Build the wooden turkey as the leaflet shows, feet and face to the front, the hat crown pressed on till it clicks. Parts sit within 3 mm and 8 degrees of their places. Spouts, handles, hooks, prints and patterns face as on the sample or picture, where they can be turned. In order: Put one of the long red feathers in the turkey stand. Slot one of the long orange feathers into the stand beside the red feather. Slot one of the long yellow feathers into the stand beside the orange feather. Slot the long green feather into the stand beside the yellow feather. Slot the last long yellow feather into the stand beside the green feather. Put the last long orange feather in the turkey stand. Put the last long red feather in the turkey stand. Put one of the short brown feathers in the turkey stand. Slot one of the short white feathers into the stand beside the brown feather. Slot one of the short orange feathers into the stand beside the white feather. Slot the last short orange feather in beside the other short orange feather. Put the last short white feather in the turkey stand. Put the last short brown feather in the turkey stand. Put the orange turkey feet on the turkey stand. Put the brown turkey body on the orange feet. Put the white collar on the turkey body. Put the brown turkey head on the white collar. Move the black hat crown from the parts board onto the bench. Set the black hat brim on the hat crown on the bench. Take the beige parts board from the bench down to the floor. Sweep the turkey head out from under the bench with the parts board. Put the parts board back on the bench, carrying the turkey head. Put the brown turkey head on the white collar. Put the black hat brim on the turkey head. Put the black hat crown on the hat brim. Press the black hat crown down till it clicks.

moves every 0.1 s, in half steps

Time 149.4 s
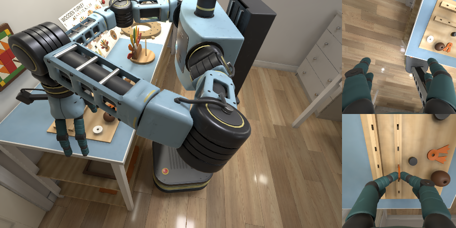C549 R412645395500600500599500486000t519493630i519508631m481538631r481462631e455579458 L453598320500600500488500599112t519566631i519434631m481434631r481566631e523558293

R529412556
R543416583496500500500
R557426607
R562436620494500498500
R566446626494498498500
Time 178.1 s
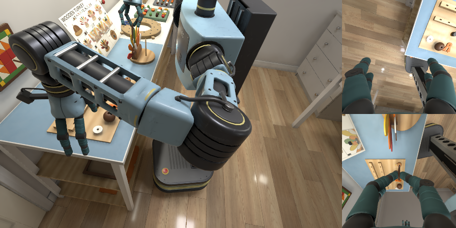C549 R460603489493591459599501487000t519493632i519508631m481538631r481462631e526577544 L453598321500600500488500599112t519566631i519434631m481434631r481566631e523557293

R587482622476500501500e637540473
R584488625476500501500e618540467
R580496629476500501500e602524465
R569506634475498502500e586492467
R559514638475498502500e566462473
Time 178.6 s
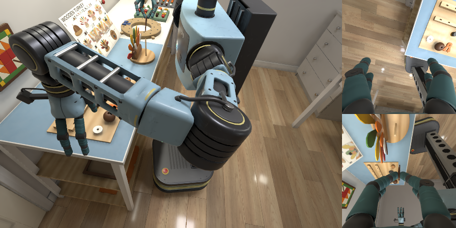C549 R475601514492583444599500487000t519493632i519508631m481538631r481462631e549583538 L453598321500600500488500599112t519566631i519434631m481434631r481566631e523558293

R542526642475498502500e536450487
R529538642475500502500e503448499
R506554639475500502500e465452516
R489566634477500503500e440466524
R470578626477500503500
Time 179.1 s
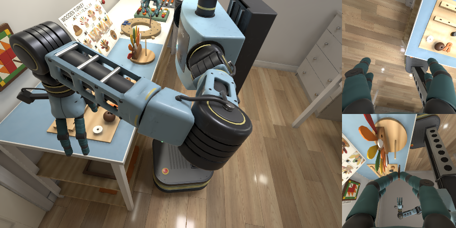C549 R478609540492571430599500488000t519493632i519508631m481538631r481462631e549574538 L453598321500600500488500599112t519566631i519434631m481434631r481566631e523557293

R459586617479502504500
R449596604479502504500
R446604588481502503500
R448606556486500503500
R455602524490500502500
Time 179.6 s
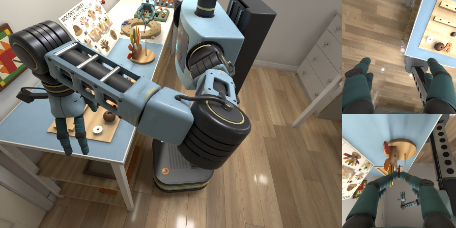C549 R467628557490558419599500487000t519493632i519508631m481538631r481462631e523578544 L452598321500600500488500599112t519566631i519434631m481434631r481566631e523558293

R468586489
R480566465
R489548454502502501500
R496536453
R497524466
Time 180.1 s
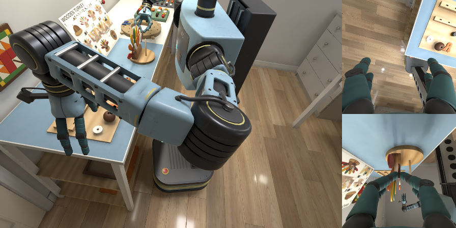C549 R464640551489557418599500487000t519493632i519508631m481538631r481462631e517579544 L453598321500600500488500599112t519566631i519434631m481434631r481566631e523558293

R500512480
R501504492500500500500
R502500496
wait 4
R502498496
hold
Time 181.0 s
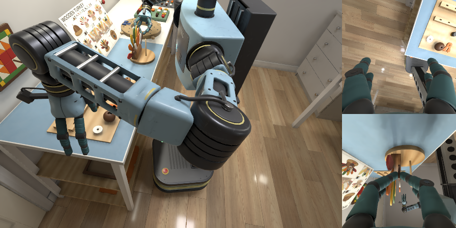C549 R463641549489557418599500487000t519493632i519508631m481538631r481462631e518579544 L452598321500600500488500599112t519566631i519434631m481434631r481566631e523558293

hold
hold
hold
R502498496501502503500
R503498493500506504500
R502500490
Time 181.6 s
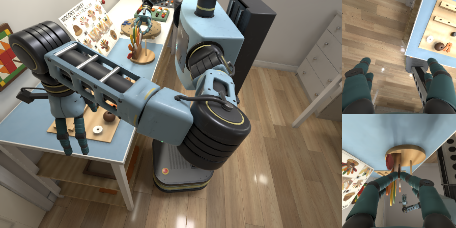C549 R463641548487557419599501485000t519493632i519508631m481538631r481462631e519579544 L452598321500600500488500599112t519566631i519434631m481434631r481566631e523558293

R503502488
R501506487
R501506487
R499508487
R502506486
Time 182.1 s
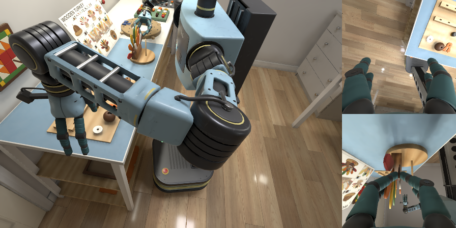C549 R463642546486557419599502484000t519493632i519508631m481538631r481462631e522578544 L452598321500600500488500599112t519566631i519434631m481434631r481566631e523558293

R502508486
R502508486
R499508487
R499506487
hold
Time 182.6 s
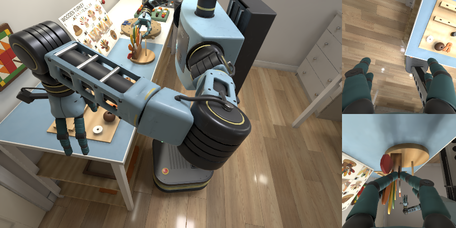C549 R463644544486557419599502484000t519493632i519508631m481538631r481462631e522578544 L453598321500600500488500599112t519566631i519434631m481434631r481566631e523558293

hold
hold
hold
Rt500496499i500508499
Rt500494498
Rt500493498i500507499
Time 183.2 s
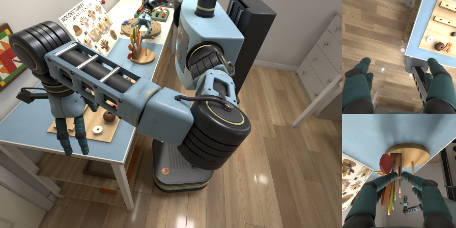C549 R463644543486557419599502484008t519489630i519513630m481538631r481462631e522578544 L452598321500600500488500599112t519566631i519434631m481434631r481566631e523558293

Rt500497500i500509500
Rt500502501i500512501
Ri500513501
Rt500503501i500510501
hold
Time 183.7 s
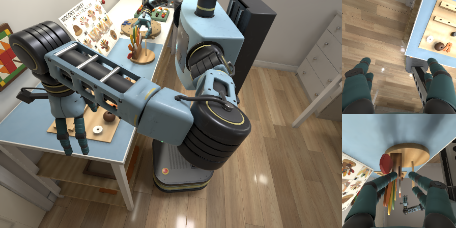C549 R463644543486557419599502484021t519489631i519527631m481538631r481462631e522578544 L453598321500600500488500599112t519566631i519434631m481434631r481566631e523558293

hold
hold
R503490512
R506480526
R508468543
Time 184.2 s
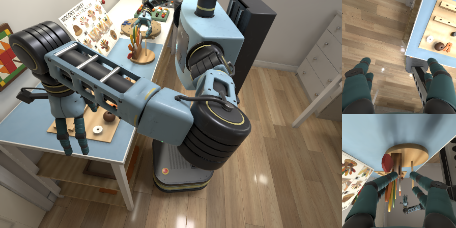C549 R463643545486557419599502484023t519490631i519530631m481538631r481462631e522578544 L453598321500600500488500599112t519566631i519434631m481434631r481566631e523558293

R509462550
R508462549
R508468543
R506478526
hold
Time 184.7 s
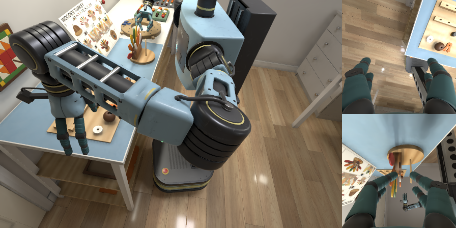C549 R464637554486557419599502484023t519490631i519530631m481538631r481462631e518579544 L452598321500600500488500599112t519566631i519434631m481434631r481566631e523558293

R503494503
hold
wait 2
Rt500492502i500506501m500504501r500496501
Rt500474505i500517503m500513502r500487502
Rt500456503i500529502m500522501r500478501
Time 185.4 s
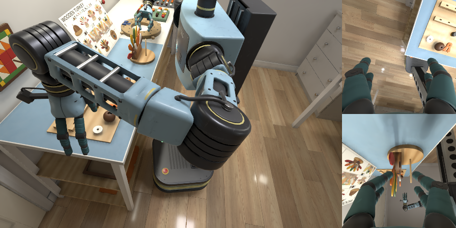C549 R464637554486557419599502484050t519473636i519540634m481546633r481454633e518579544 L453598321500600500488500599112t519566631i519434631m481434631r481566631e523558293

Rt500456498i500530499m500523499r500477499
Rt500469495m500517498r500483498
Ri500511497
hold
hold
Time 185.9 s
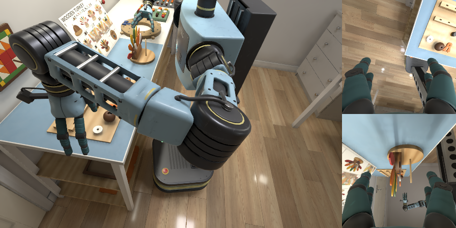C549 R464637554486557419599502484112t519434632i519565631m481566631r481434631e518579544 L453598321500600500488500599112t519566631i519434631m481434631r481566631e523558293

R499478491503498499500t500506500i500495500m500494500r500506500
R496458479505496498500t500512500i500489500m500488500r500512500
R488442445514490497500t500510499i500489499e560486502
R480440413522486499500t500509499i500490499m500490499r500510499e571486497
R473450384531480498500t500510499i500489499m500490499r500510499e565486495
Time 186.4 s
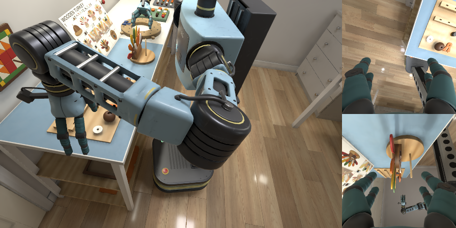C549 R462630548490562422599501489091t519447631i519554631m481554632r481446632e525577544 L453598321500600500488500599112t519566631i519434631m481434631r481566631e523558293

R469464368535478500500t500511496i500488495m500489498r500511498e545486495
R467478358537476500500t500512489i500487489m500488491r500512491e525490498
R468492354537476500500t500517482i500482482m500485485r500515485e507494499
R472502351537476500500t500515485i500485485m500485483r500515483
R476510351536474502500t500511490i500489489m500488487r500512487
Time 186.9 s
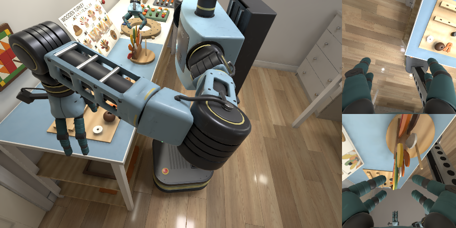C549 R456626522502579439600501505045t519470615i519531616m481534619r481466619e530575543 L452598321500600500488500599112t519566631i519434631m481434631r481566631e523557293

R481518351537474505500t500509494i500491493m500491491r500509491
R483522351536474507500t500508497i500492496m500491495r500509495
R484528352536476507500t500502498i500498498m500492497r500508497
R486532353535476509500t500502499i500496499m500498498r500502498
R488538354535476509500i500499499m500499499r500501499
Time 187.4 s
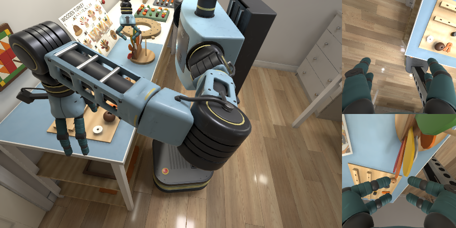C549 R452632491508593465597500523027t519479609i519522609m481522609r481478609e518575544 L453598321500600500488500599112t519566631i519434631m481434631r481566631e523558293

R490540355535474510500t500504499i500495498m500496498r500504498
R490540355534474512500t500500501i500499500m500499500r500501500e353528464
R490540355533476514500t500503499i500495498m500495498r500505498
R487538356532476516500t500499501i500500501m500500501r500500501
R486538357532476516500
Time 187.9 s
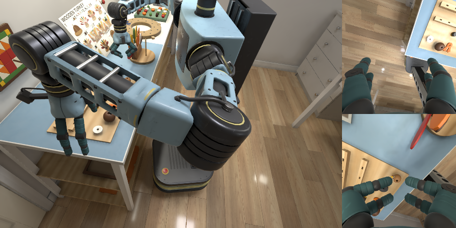C549 R449640464505599489592500540021t519481609i519518608m481519608r481481608e490581536 L452598321500600500488500599112t519566631i519434631m481434631r481566631e523557293

R485536357532476516500
R482536358532476518500
R478534356531476520500e372520340
R476534357530476521500
R472532360530476521500
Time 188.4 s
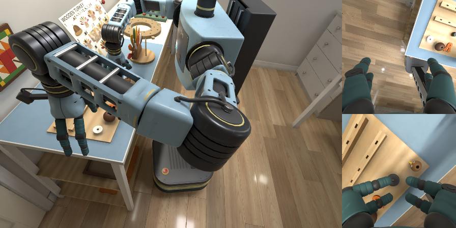C549 R444647436494599511584500554023t519480609i519519609m481519609r481481609e462586509 L452598320500600500488500599112t519566631i519434631m481434631r481566631e523558293

R470532361528476521500
R468532365527476522500
R468534371526478522500
R475534396520482519500
R481532422513486514500
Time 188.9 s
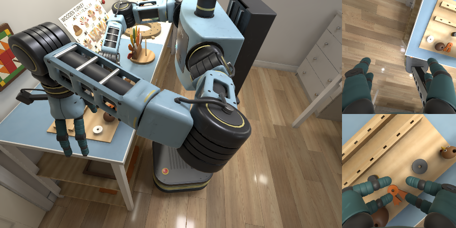C549 R438653413479594526576499565023t519480609i519519609m481519609r481481609e454588474 L453598320500600500488500599112t519566631i519434631m481434631r481566631e523558293

R490522457
R494512482
R497506497501498503500
R499502502
hold
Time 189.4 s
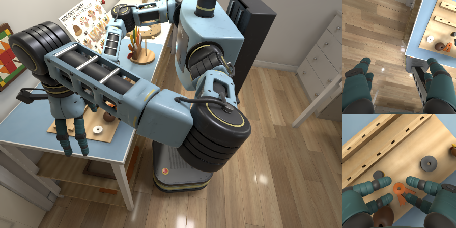C549 R436656407475593528574500568023t519480609i519519609m481519609r481481609e455589467 L453598320500600500488500599112t519566631i519434631m481434631r481566631e523558293

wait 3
R500500504
hold
R502500505
hold
hold
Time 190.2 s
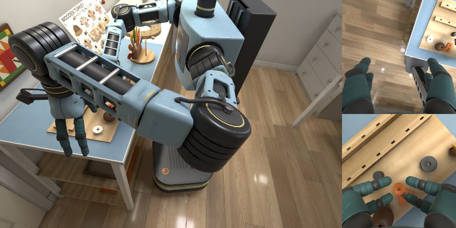C549 R436656407475593528574500568023t519480609i519519609m481519609r481481609e455590467 L453598320500600500488500599112t519566631i519434631m481434631r481566631e523558293

R501498503
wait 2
R501514503t500505500i500495500m500495500r500505500
R501528503498502499500
R501540503t500505500i500495500m500495500r500505500
R501544503t500505500i500495500m500495500r500505500
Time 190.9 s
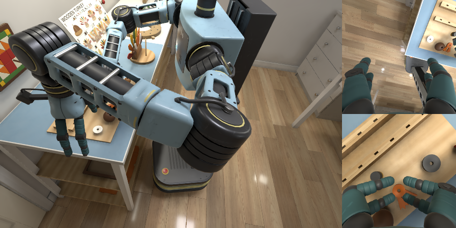C549 R436661408475593528574500567013t519485610i519514609m481515609r481485609e455591467 L453598320500600500488500599112t519566631i519434631m481434631r481566631e523558293

R501540503500502500500t500505500i500495500m500495500r500505500
R504532502t500505500i500495500m500495500r500505500
R502520501t500505500i500495500m500495500r500505500
Rt500505500i500495500m500495500r500505500
Rt500505500i500495500m500495500r500505500
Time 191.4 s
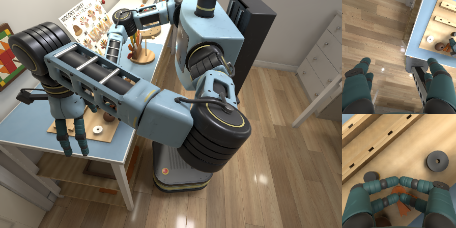C549 R436666408476593528575499567000t519493610i519507609m481507609r481493609e456594466 L453598320500600500488500599112t519566631i519434631m481434631r481566631e523558293

Rt500502498i500497498m500497498r500503498
Rt500504497i500494496m500494496r500506496
Rt500502498i500496498m500497498r500503498
hold
R503502503t500502499
R503506503499500502500i500498498
R503508503t500502499m500498498r500502498
R501508503t500501499
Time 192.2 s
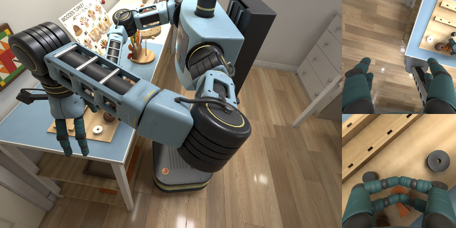C549 R436667408475593528575500567000t519494609i519506609m481506609r481494609e456594466 L453598320500600500488500599112t519566631i519434631m481434631r481566631e523558293

R502506501
R502506501i500498498
R502506501
R501508503
R501498503m500499499r500501499
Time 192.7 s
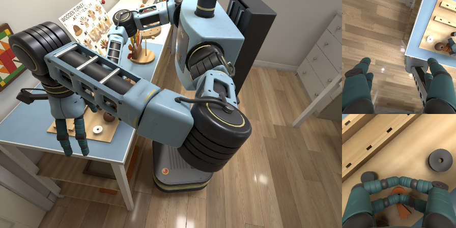C549 R436668408475593528575500567000t519494609i519507609m481506608r481494608e456595466 L453598320500600500488500599112t519566631i519434631m481434631r481566631e523558293

R501498503
Rt500501499
hold
Ri500499499
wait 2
R502500510m500499499r500501499
R505500519
R506500531
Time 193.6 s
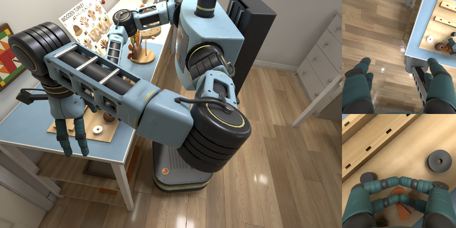C549 R436668409475593528575500566000t519494609i519507609m481506608r481493608e456595467 L453598320500600500488500599112t519566631i519434631m481434631r481566631e523558293

R509500536
R507500540
R506500537
R505500530
R504500521
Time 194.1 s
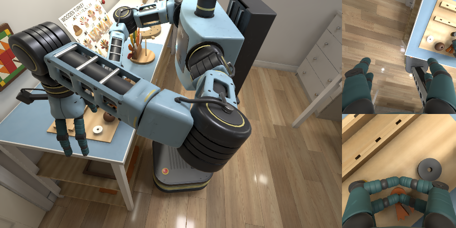C549 R438668415475593528575501567000t519494609i519507609m481506608r481493608e455594473 L453598320500600500488500599112t519566631i519434631m481434631r481566631e523558293

hold
Rm500499500
hold
hold
hold
R502482501t500500499
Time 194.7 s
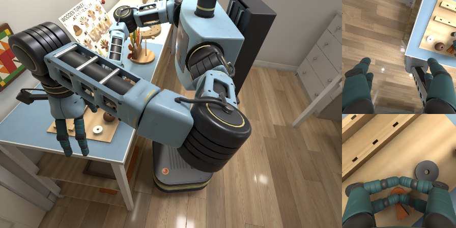C549 R438668416475593528575500567000t519494609i519507609m481506608r481493608e455594474 L453598320500600500488500599112t519566631i519434631m481434631r481566631e523558293

R503468499498496499500t500495500i500504500m500505501r500495501
R509462495493486495500t500486500i500513500m500514501r500486501
R516468487489474489500t500482501i500518501m500518501r500482501
R520480483487464486500
R524490480485458483500i500508500
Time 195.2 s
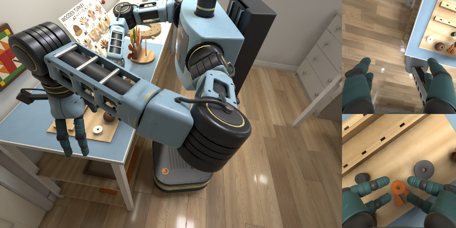C549 R439663415476595521567500574029t519477610i519522610m481522609r481478609e454591477 L453598320500600500488500599112t519566631i519434631m481434631r481566631e523558293

R524496480484456480500r500497500
R520500483485456479500
R511502489488456477500t500501500
R499502497488456477500i500499500m500499500r500501500
R489498506490456476500
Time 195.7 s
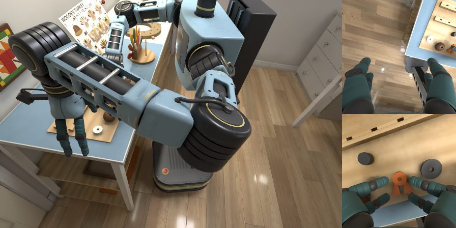C549 R442663411487599506539500592033t519475610i519525609m481525609r481475609e455591482 L453598320500600500488500599112t519566631i519434631m481434631r481566631e523558293

R481496509490456476500
R480498511491458479500
R481504509494464482500
R489506506497476488500
R494504504
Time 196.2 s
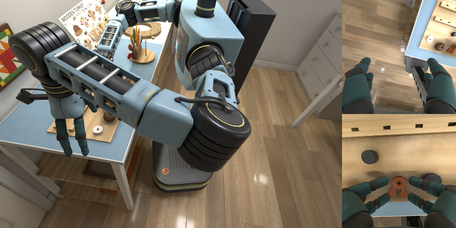C549 R439663412499600500517500599032t519475610i519524609m481524609r481476609e455591485 L453598320500600500488500599112t519566631i519434631m481434631r481566631e523558293

hold
hold
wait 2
R503514503500510500500
R503528503500520500500
R505538504500522500500
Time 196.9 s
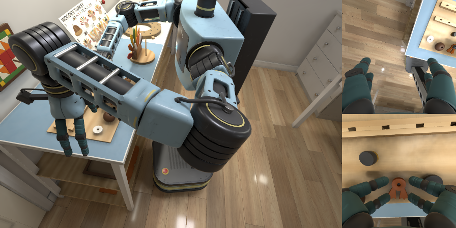C549 R439665412500600500519500598032t519475610i519524609m481524609r481476609e455592485 L453598320500600500488500599112t519566631i519434631m481434631r481566631e523558293

R503540503500518500500
R503530503
hold
hold
hold
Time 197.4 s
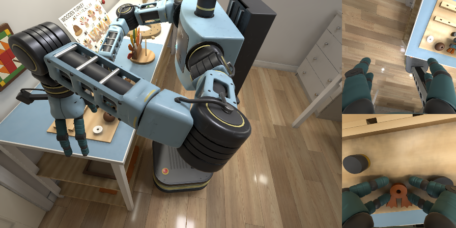C549 R439670413500600500526500596032t519475610i519524609m481524609r481476609e456595485 L453598320500600500488500599112t519566631i519434631m481434631r481566631e523558293

hold
Rt500504500i500495500m500495500r500505500
hold
Rt500506500i500495500m500495500r500505500
Rt500503498i500497498m500497498r500503498
Rt500503497i500496497m500496497r500504497
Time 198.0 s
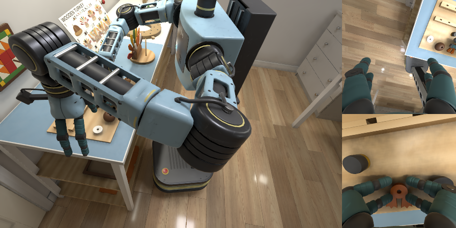C549 R439670413500600500526500596021t519481609i519519609m481519609r481481609e456595485 L453598320500600500488500599112t519566631i519434631m481434631r481566631e523558293

Rt500503498i500495497m500495497r500505497
Rt500503499m500495498r500505498
Ri500496499m500494498r500506498
Rm500493497r500507497
Rt500498502i500503503m500499501r500501501
Rm500498501r500502501
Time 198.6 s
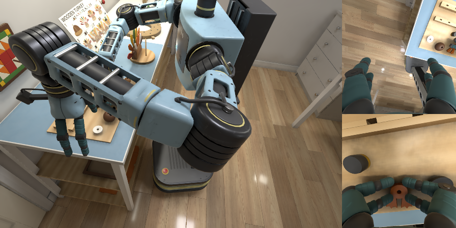C549 R439670413500600500526500596013t519484607i519513607m481519609r481481609e456595485 L453598320500600500488500599112t519566631i519434631m481434631r481566631e523558293

hold
Ri500502501r500502500
R501500503
R501492503m500497499
R501484503r500503499
R501476503
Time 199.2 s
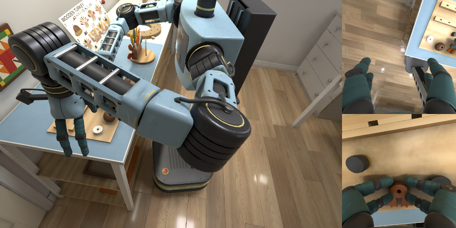C549 R439669413500600500527500596018t519483609i519517609m481518610r481481610e456595485 L452598320500600500488500599112t519566631i519434631m481434631r481566631e523558293

R504472502
Rm500497498
Rr500504498
R499494502m500496498
hold
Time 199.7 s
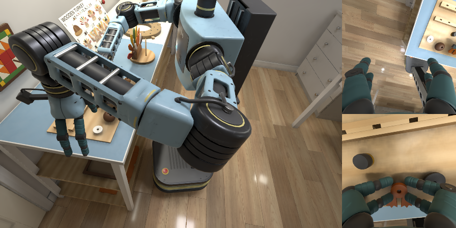C549 R439666413500600500526500596018t519483609i519517609m481518610r481481610e456593485 L453598320500600500488500599112t519566631i519434631m481434631r481566631e523558293

Rr500504497
Rm500496497r500505497
R501498503500498500500
R496490514500488500500m500495497
R489482526500476500500r500505497
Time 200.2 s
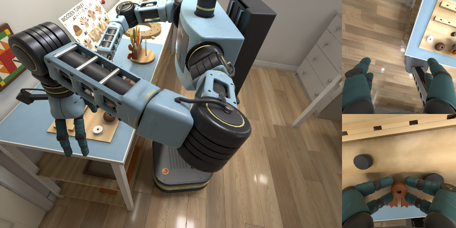C549 R439666413500600500525500597018t519483609i519517609m481519610r481481610e456593486 L453598320500600500488500599112t519566631i519434631m481434631r481566631e523558293

R484478539498464499500m500495497
R480480548498456499500
R476484551498450499500r500506496
R476486553500448500500m500494496
R476488553501448498500
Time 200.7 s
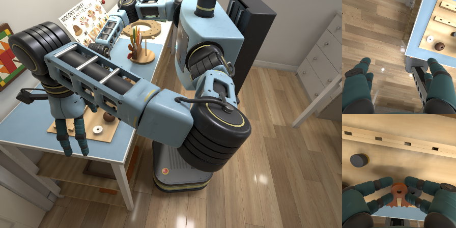C549 R434662422501600500493500600018t519483609i519517609m481519610r481482610e457590493 L453598320500600500488500599112t519566631i519434631m481434631r481566631e523558293

R477488553501448498500
R477490553501448498500
R476494553500448500500m500493496
R473498549500448500500r500507496
R468500545500448500500
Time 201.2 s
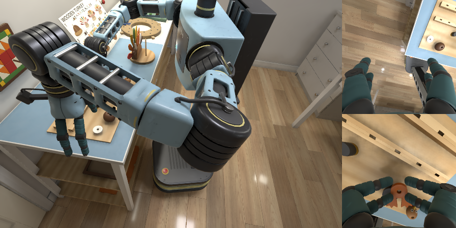C549 R429661432501600500459500591018t519483609i519517609m481519610r481482610e458588500 L453598320500600500488500599112t519566631i519434631m481434631r481566631e523558293

R464502543501448498500r500507495
R462504543503446499500m500493495
R460506544503446499500m500492495
R461506542502448501500r500508495
R462510543500448500500
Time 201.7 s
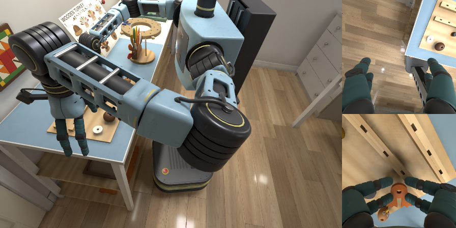C549 R421662440502600502429500571018t519483609i519517609m481519610r481481609e459587502 L453598320500600500488500599112t519566631i519434631m481434631r481566631e523558293

R463514541500450500500
R473522532500460500500
R483528521500474500500
R493522512m500491495r500509495
hold
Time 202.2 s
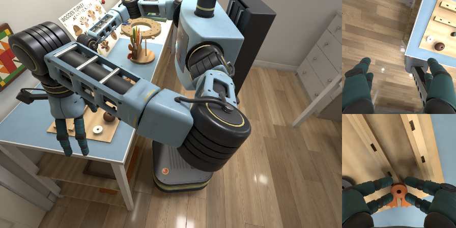C549 R417666445502600502416501554018t519483609i519517609m481519610r481481609e460589503 L453598320500600500488500599112t519566631i519434631m481434631r481566631e523558293

R501504503m500491494
hold
hold
Rm500490494r500510494
hold
R503500499
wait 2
Rr500511494
